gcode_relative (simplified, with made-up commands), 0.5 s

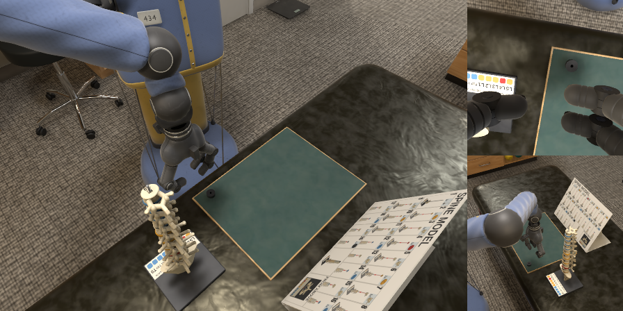R 624 -114 864, 0 2 -100, -40 92 1, 34, tips 0 -29 159, 15 27 160, -15 28 160. Base. Camera 1097 -186 1551, -56 23 -79, 41 91 -3

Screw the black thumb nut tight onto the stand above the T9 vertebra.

G91 G1 X-29.7 Y44.7 Z-86.7 A-1.1 B0.2 C-5.4 S33.7
